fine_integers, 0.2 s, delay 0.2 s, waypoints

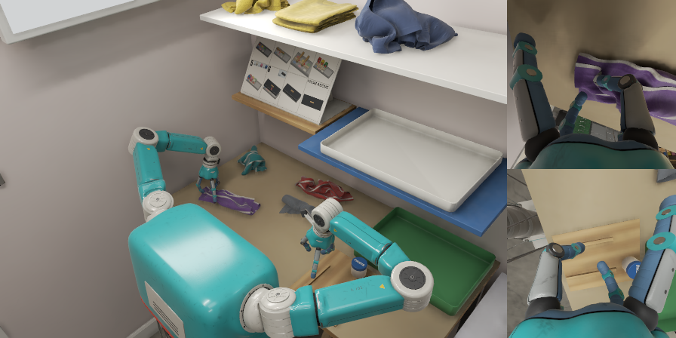R 369 -127 140, 9 26 -96, 58 -80 -16, 30, tips 0 -22 123, 96 0 108, 0 22 124, -96 0 109. L 394 510 24, -24 6 -97, 93 -28 -25, 24, tips 0 19 122, 88 0 115, 0 -19 122, -88 0 115. Base. Camera -340 -722 1153, 51 62 -59, 73 -68 -8
36853,-12748,14004,-27738,-8670,-2394,3035,0,-2210,12347,9597,0,10835,0,2166,12359,-9589,0,10871,39420,51023,2418,-23540,-17604,2326,2443,0,1924,12211,8822,0,11471,0,-1859,12157,-8801,0,11507,0,0,0

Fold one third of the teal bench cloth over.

36879,-12712,13979,-27823,-8703,-2383,3022,0,-2283,12304,9604,0,10827,0,2177,12285,-9661,0,10840,39359,51024,2803,-23642,-17678,2220,4704,0,3089,12334,9585,0,10891,0,-2987,12321,-9575,0,10872,-41,0,0
